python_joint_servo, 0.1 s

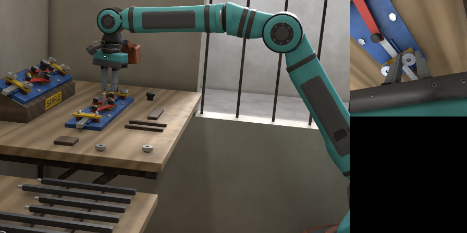R joints -2 29 67 0 83 106, 945 38 47, 1 0 -100, 97 -23 1, 27. Camera 250 1839 447, 24 -94 -24, -96 -26 7
arm.servo_j([-0.043, 0.508, 1.164, 0.000, 1.456, 1.847])
arm.gripper.move(0.027)

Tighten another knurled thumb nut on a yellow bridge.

arm.servo_j([-0.043, 0.506, 1.166, -0.001, 1.457, 1.996])
arm.gripper.move(0.000)
